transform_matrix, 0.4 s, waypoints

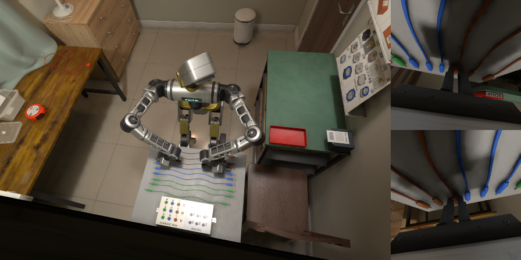R 399 -193 16, -2 -65 -76, 100 -2 0, 11. L 404 248 16, 1 65 -76, -100 1 0, 11. Base. Camera 797 219 1265, -44 -15 -88, -16 98 -9
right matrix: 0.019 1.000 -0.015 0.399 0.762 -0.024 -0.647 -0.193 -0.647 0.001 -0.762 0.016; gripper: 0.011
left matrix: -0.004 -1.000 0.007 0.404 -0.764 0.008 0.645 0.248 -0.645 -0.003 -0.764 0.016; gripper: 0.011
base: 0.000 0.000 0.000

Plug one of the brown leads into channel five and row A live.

right matrix: 0.061 0.998 -0.009 0.399 0.811 -0.055 -0.582 -0.193 -0.582 0.028 -0.813 0.058; gripper: 0.000
left matrix: 0.038 -0.999 0.009 0.405 -0.812 -0.026 0.583 0.249 -0.582 -0.030 -0.813 0.053; gripper: 0.000
